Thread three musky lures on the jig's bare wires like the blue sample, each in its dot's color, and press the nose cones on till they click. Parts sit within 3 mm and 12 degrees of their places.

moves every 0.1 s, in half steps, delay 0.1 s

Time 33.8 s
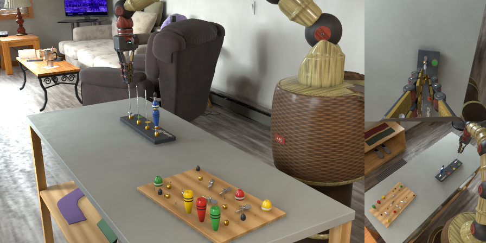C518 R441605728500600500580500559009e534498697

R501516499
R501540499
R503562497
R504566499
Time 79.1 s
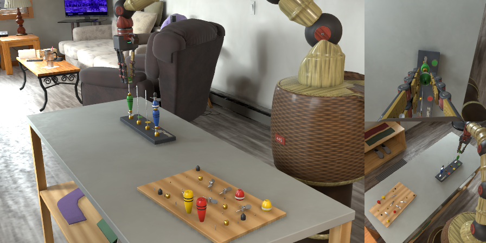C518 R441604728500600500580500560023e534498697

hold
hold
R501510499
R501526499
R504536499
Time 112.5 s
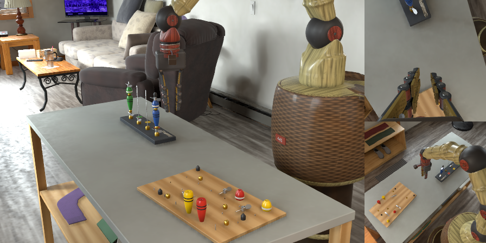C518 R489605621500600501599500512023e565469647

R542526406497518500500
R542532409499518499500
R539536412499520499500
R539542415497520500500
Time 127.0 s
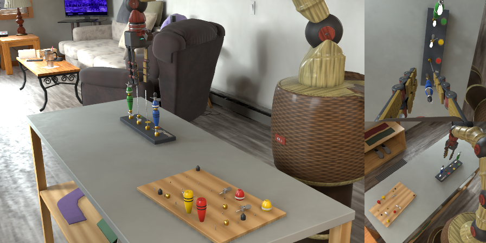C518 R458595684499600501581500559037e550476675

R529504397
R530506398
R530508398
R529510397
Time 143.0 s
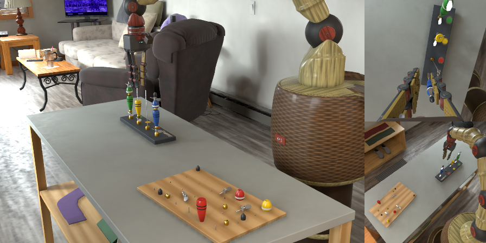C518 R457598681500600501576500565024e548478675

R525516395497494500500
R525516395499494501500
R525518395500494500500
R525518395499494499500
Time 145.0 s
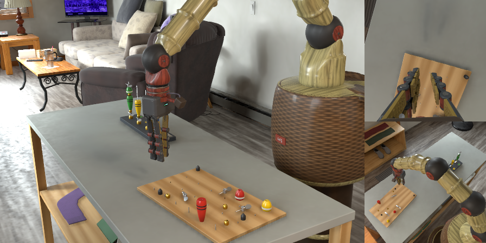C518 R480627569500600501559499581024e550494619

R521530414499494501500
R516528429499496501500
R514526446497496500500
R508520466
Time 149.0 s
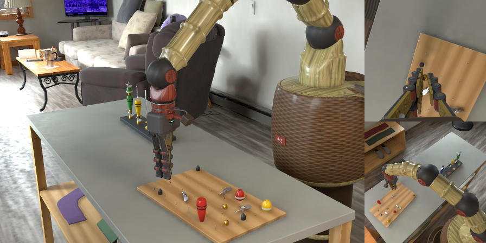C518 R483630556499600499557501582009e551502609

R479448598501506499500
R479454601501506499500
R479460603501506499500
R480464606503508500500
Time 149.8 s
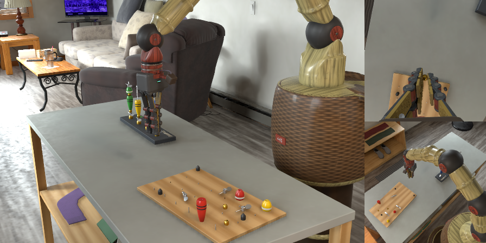C518 R474614599500600499565500576009e552484633

R480476609503506500500
R478478608503506500500
R478480608501506501500
R478480608500506500500
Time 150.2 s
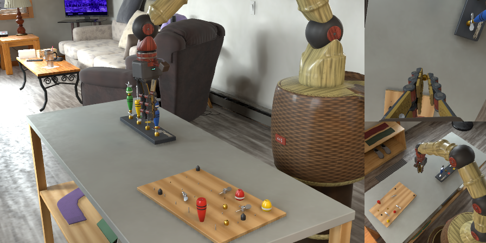C518 R469609622500600500568500573009e551480645

R480480609501506499500
R478480608503508500500
R480480606501508501500
R480482606501506501500
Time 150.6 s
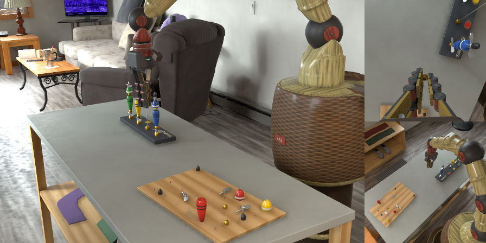C518 R464606645500600500572500569009e550478656

R480482606501506501500
R480482606503506500500
R480482606501506499500
R481484605500506500500
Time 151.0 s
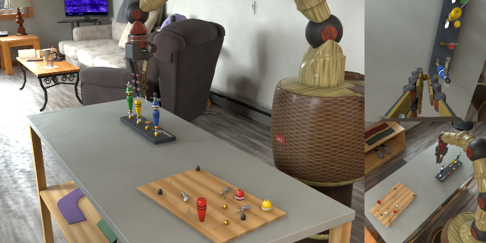C518 R459602669500600500575500566009e549478667

R481484605501506501500
R481484605503506500500
R481484602503506500500
R484488596501506501500
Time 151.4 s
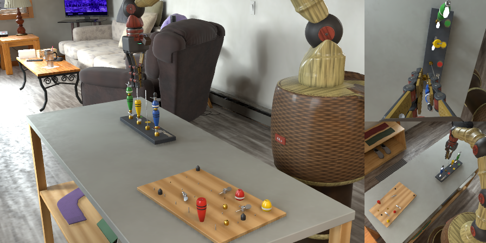C518 R454600692500600499578500563009e546481678

R486492582501506501500
R489494565
R490498544
R497502525
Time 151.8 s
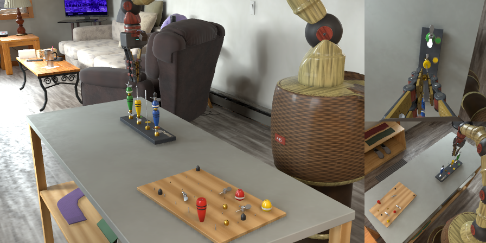C518 R450599709500600499580500560009e543485686

R501502510
hold
hold
hold
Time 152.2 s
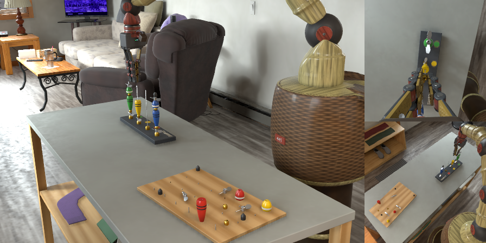C518 R450600711500600500580500560009e542486688

R503496500
hold
R504496499
R504496496
hold
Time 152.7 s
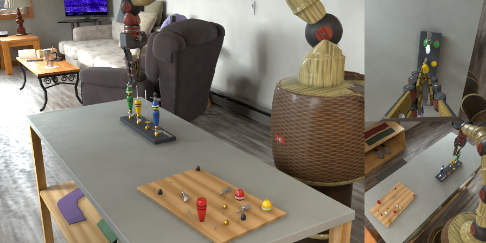C518 R450600711500600500580500560009e542486688

hold
hold
hold
R506500497
R508504494
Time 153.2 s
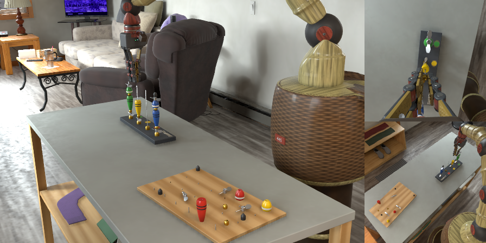C518 R450600711500600500580500560009e542486688

R508504491
R507504493
R504504496
R503506497
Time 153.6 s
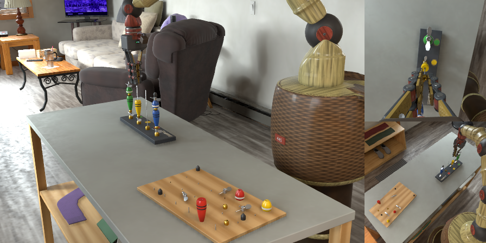C518 R451602710500600500580500560009e543486687

R503508500
R504508499
R504506499
hold
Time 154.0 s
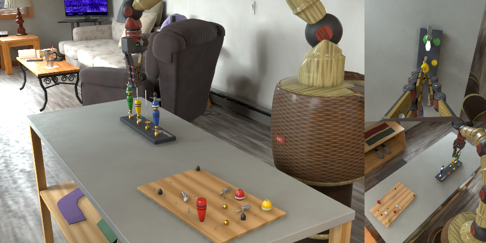C518 R451604710500600500580500560009e542487688

hold
hold
R501514499
R501534499
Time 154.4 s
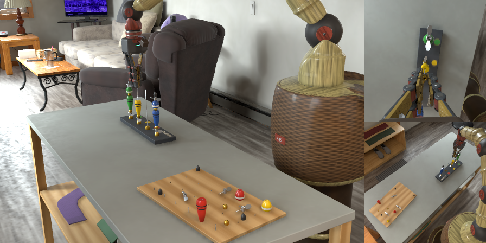C518 R451605710500600500580500560009e542487688

R504548499
R503544500
R503536500
R504524499501502501512
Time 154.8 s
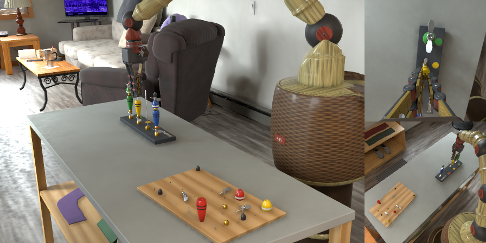C518 R451615710500600500580500560009e539492688

R504508499
R503500497499500501500
hold
R503496500
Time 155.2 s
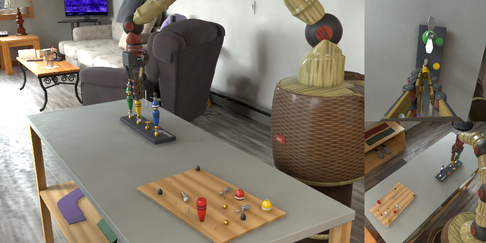C518 R451618709500600500580500560014e538493689

hold
hold
hold
R504474499
R503448500500500500516
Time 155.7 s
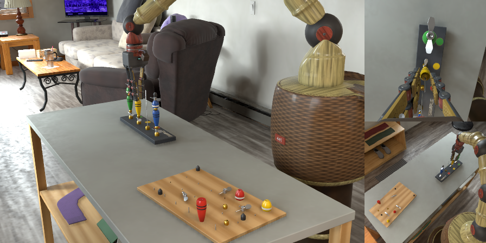C518 R451618710500600500580500560021e538493689

R501422499
R506418494
R514428477
R528448455501498499500
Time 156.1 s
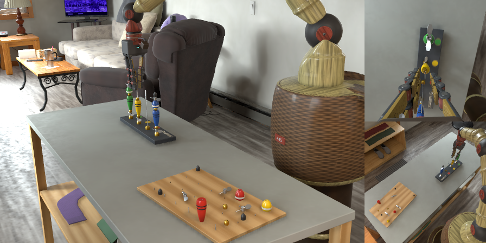C518 R451604709499600500580501560021e542487687

R539466429
R550478412500498500500
R555490405
R555494405499498499500
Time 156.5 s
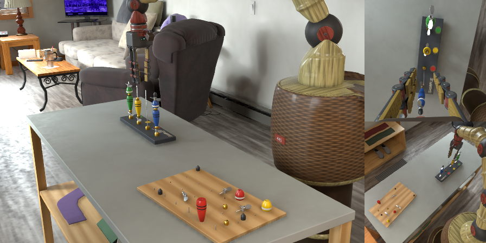C518 R459597695499600500580500561037e550477680

R555500405
R553502406499498499500
R556506406499496499500
R555504405
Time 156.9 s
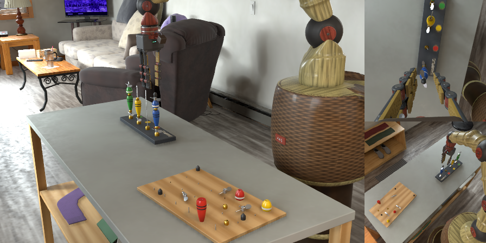C518 R470597675500600500579500562037e558471671

R555506405
R555508405500498500500
R555510405
R555510405499498499500
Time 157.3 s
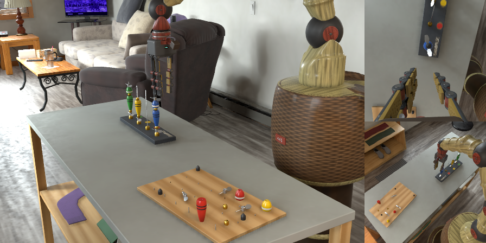C518 R481599654499600501578500563037e565467662

R553510406
R552510408497498500500
R555512408497496500500
R555512408
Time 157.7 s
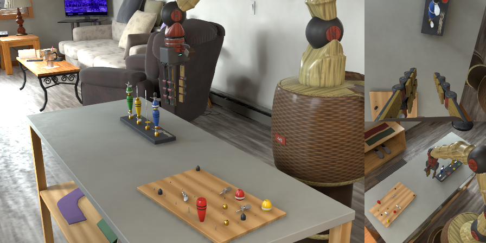C518 R493602634499600501577500564037e570466653

R552512408499498499500
R552514408499498499500
R552516408499498499500
R553516409
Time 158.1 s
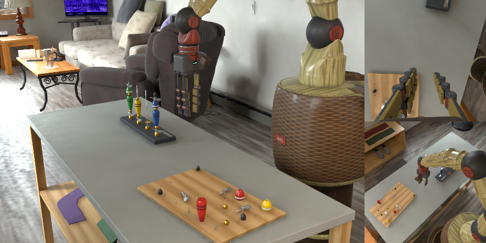C518 R504606613499600501575500566037e574466645

R553516409497498500500
R553516409497496500500
R550516409
R550516409
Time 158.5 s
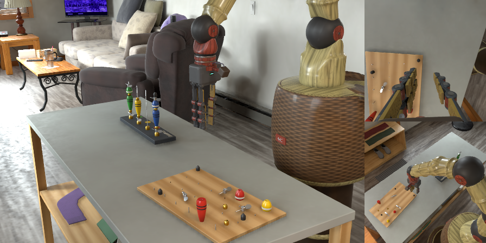C518 R515610593499600501574500567037e577467635

R550518409499498499500
R550520409
R550520409497498500500
R550520409
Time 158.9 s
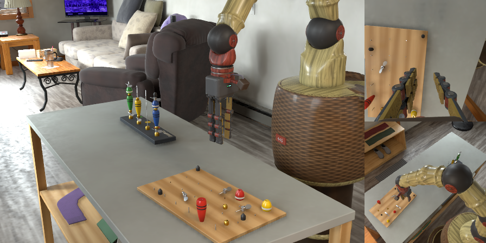C518 R526615573500600502573499568037e579471624

R552522411496496499500
R550526409
R549530411
R549532413499498499500
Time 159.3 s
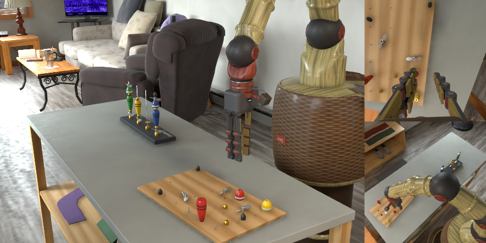C518 R537620553500600501572500569037e582477612

R546536419
R542540426497498500500
R534542440
R524538459497498500500
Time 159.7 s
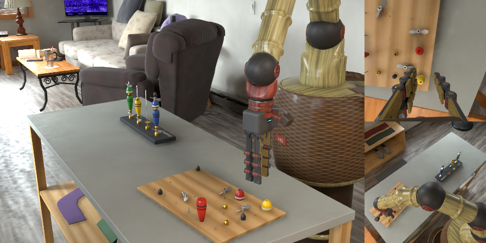C518 R547629534500600501571499570037e585486599

R513530479
R506522491
R501510499
R501502501
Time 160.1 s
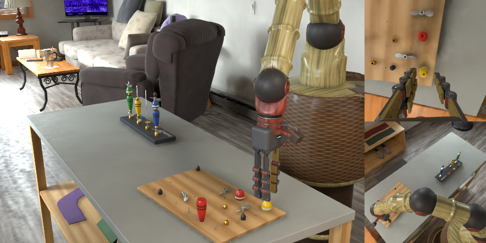C518 R551636528500600501570500571037e585492593

hold
hold
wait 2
R499496504
hold
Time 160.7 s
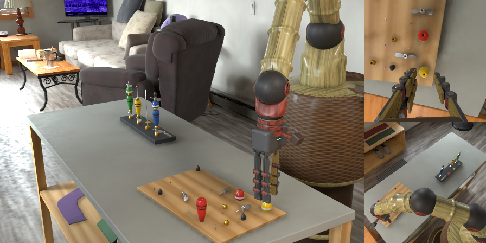C518 R551637528500600500570500571037e585492593

hold
hold
R500516503
R500536503
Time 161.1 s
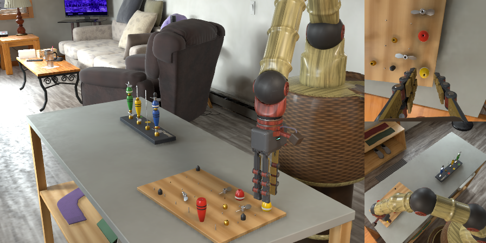C518 R551637528500600500570500571037e585492593

R500540503
R497526500
R500512503
hold
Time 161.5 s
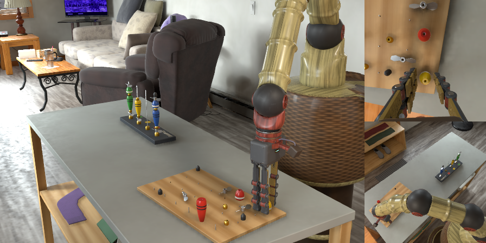C518 R550645528500600500570500571037e583498590

hold
R501496501500500500462
hold
Re496500487
